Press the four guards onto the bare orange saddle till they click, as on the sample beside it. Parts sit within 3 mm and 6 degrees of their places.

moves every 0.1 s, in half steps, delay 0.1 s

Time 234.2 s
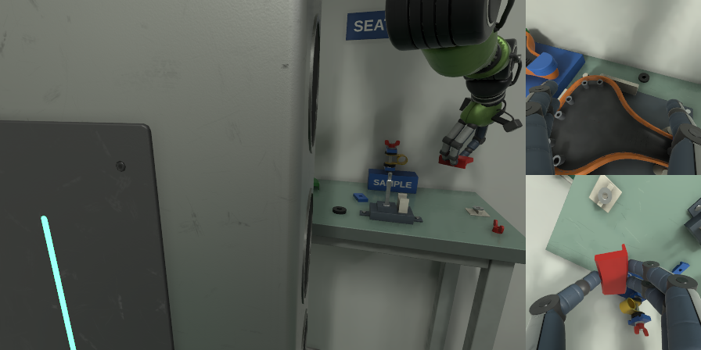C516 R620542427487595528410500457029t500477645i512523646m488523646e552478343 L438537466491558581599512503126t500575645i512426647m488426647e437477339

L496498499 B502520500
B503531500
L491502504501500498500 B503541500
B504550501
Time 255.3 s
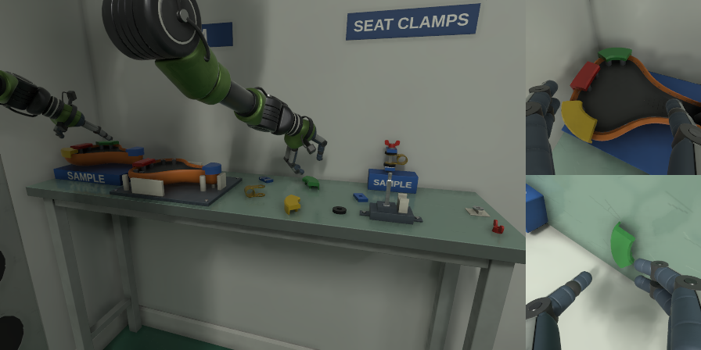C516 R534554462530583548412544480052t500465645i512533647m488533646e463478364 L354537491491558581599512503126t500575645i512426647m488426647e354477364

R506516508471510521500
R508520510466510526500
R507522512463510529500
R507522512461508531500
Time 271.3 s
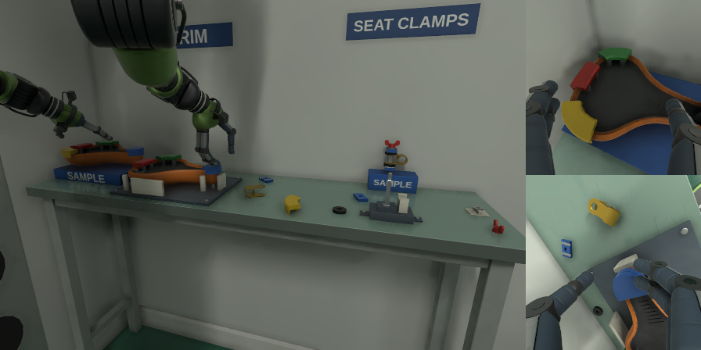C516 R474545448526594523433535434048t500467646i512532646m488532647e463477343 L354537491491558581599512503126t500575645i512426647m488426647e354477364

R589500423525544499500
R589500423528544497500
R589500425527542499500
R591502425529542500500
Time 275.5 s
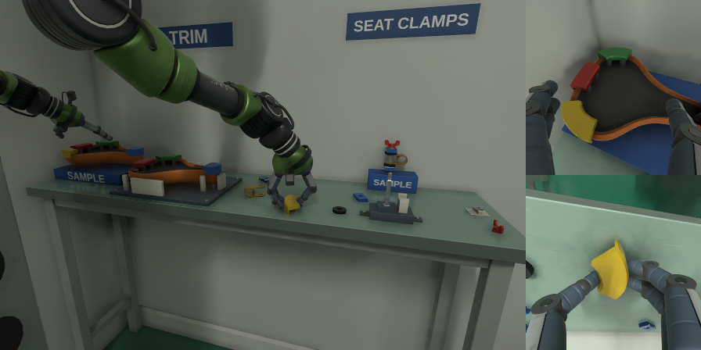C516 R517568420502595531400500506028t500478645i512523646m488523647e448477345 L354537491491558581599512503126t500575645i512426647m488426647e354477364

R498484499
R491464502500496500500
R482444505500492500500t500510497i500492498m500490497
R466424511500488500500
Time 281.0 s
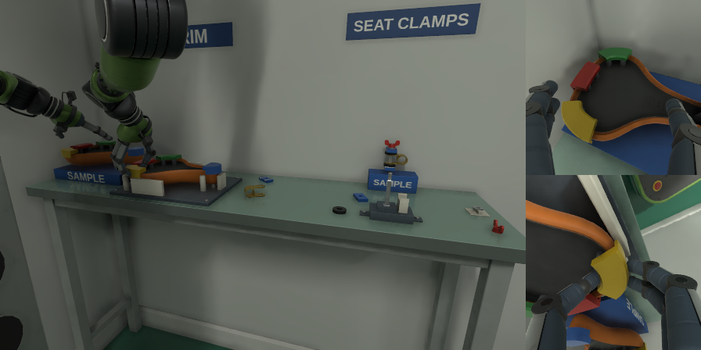C516 R410555450479596520437502422029t500477646i512524646m488523647e460479358 L354537491491558581599512503126t500575645i512426647m488426647e354477364

R501502498t500498500i500503500m500503500
Rt500497499i500504499m500504499
Rt500493500i500506500m500506500
Ri500504500
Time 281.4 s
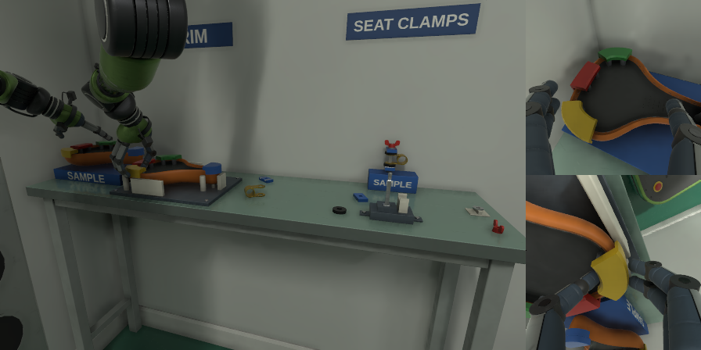C516 R410555449479596520437502422037t500473645i512528646m488527646e460479358 L354537491491558581599512503126t500575645i512426647m488426647e354477364

hold
Rt500498500
hold
R501496498498500501500
R501492498496500501500
R500482500491500502500
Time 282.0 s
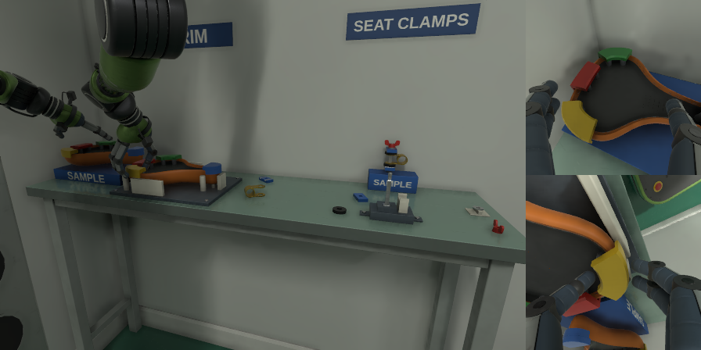C516 R410555449479596519437502422044t500469646i512530646m488530647e460479358 L354537491491558581599512503126t500575645i512426647m488426647e354477364

R500468500484500504500
R497462497480500505500
R492468490478498504500
R484480481482498504500
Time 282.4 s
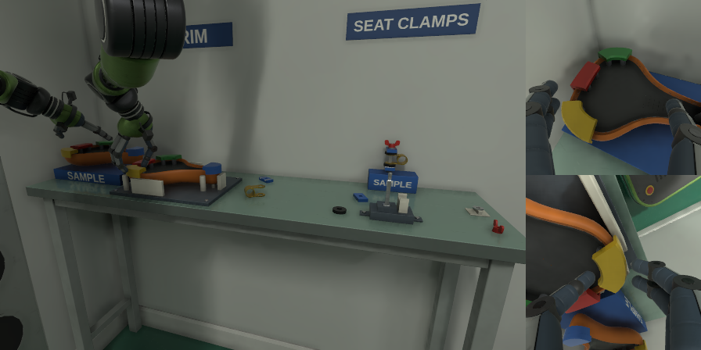C516 R410550449477597511437493423044t500469646i512530646m488530647e459479360 L354537491491558581599512503126t500575645i512426647m488426647e354477364

R479492478
R484506477
R493524479
R503538482
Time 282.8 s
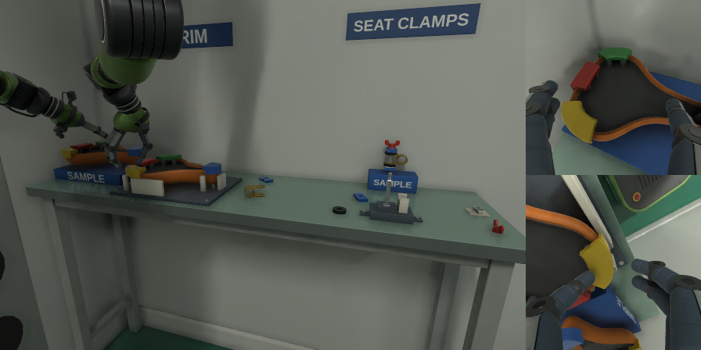C516 R407549447476597505438488423044t500469646i512530646m488530647e458479360 L354537491491558581599512503126t500575645i512426647m488426647e354477364

R509548482
R512552480
R510550480t500501501
R505534483t500501502
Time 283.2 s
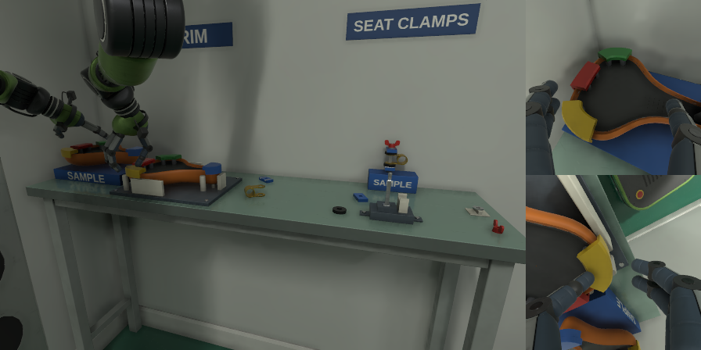C516 R407551446476597509438491422045t500468644i512530646m488530647e459478359 L354537491491558581599512503126t500575645i512426647m488426647e354477364

R497506489
R496490493t500501503
R497482497
R505484505498500501500t500503502
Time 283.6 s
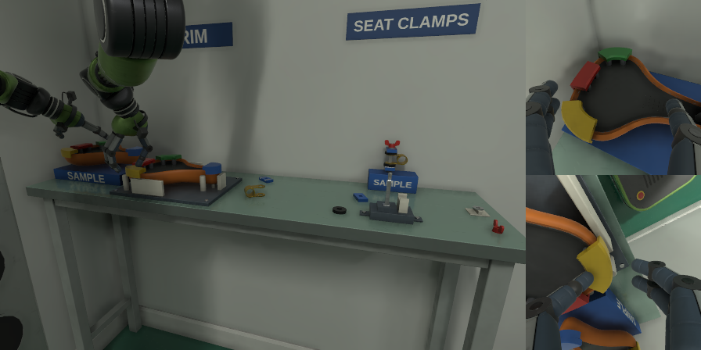C516 R407551446477597508438491422046t500467645i512530646m488530647e459479360 L354537491491558581599512503126t500575645i512426647m488426647e354477364

R516488517511502499500t500504501
R521504520521502498500t500503500
R519526515524502496500t500500499
R511538505518500496500t500508499i500496501m500495500
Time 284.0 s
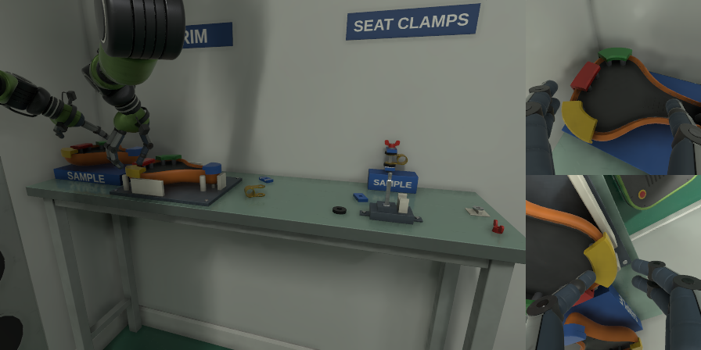C516 R409549448477597511437494423043t500470647i512530646m488530647e459479359 L354537491491558581599512503126t500575645i512426647m488426647e354477364

R504536501t500508499i500496500
R501522498506500500500i500495500m500495500
Ri500495500m500495500
R501504498i500495500m500495500
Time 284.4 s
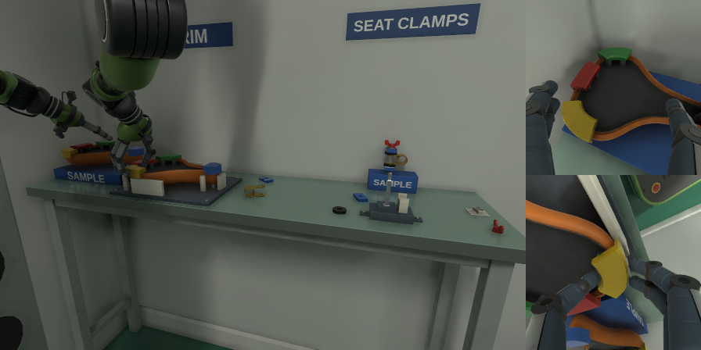C516 R410555450479596519437501422032t500477646i512526647m488525647e460479358 L354537491491558581599512503126t500575645i512426647m488426647e354477364

Rt500507498i500497499m500496499
Rt500519493i500488496m500488496
Rt500528487i500480493m500480493
Rt500526488i500481493m500481493
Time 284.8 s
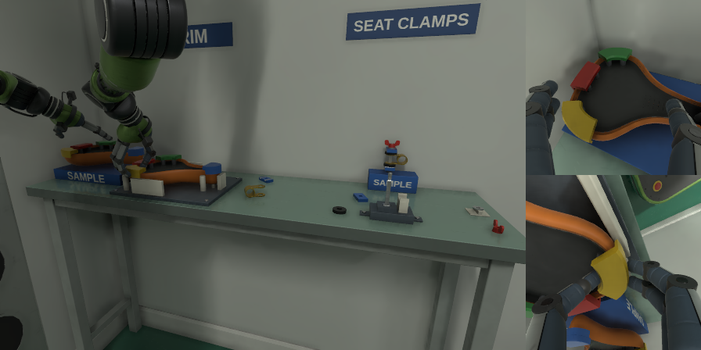C516 R410555450479596519437502423028t500479645i512524646m488523647e460479358 L354537491491558581599512503126t500575645i512426647m488426647e354477364

R499494498t500524489i500481494
R499490496
R499488498t500524489m500480493
Rt500525489i500480493
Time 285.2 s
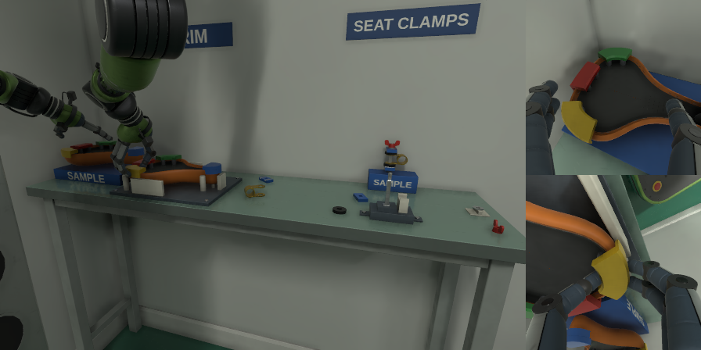C516 R410555450478596519437501423027t500479645i512524646m488523646e460479358 L354537491491558581599512503126t500575645i512426647m488426647e354477364

hold
hold
hold
R502500499
R502502499
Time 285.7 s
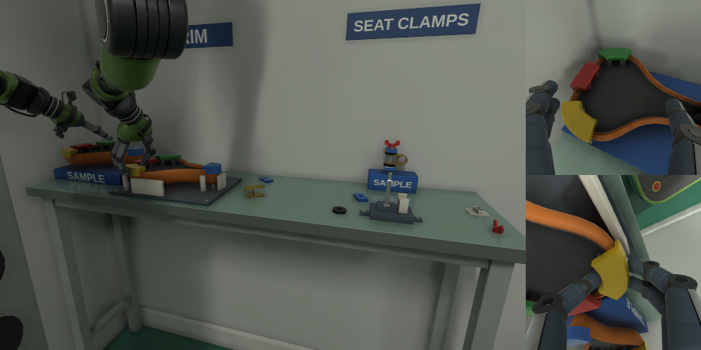C516 R410554450478596519437501423027t500479645i512523646m488523646e460479358 L354537491491558581599512503126t500575645i512426647m488426647e354477364

R502504499t500524490i500481494
R501506498
hold
Rt500518493i500486496m500485496
